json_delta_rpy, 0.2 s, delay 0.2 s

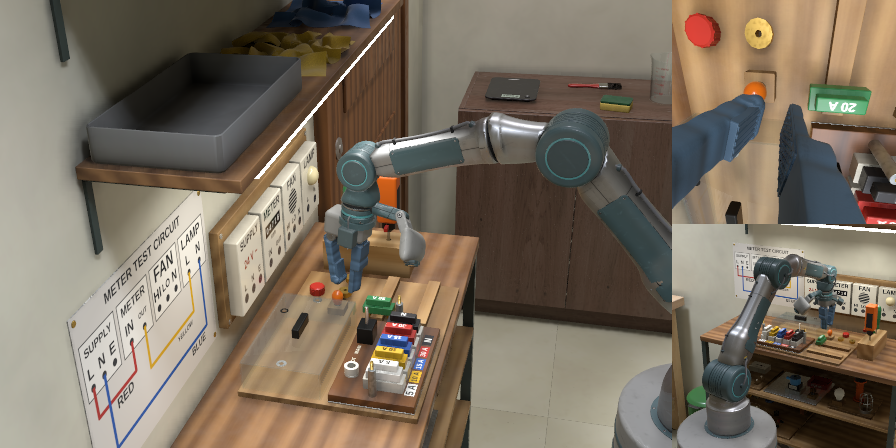R 622 -288 86, 10 -1 -99, -81 57 -9, 18. Base. Camera 740 1211 984, -5 -89 -45, -100 8 -4

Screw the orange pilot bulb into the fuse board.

{"arm": {"position": {"x": 2.6, "y": -4.0, "z": -0.9}, "rotation": {"roll": 0.5, "pitch": 1.1, "yaw": 2.6}}}
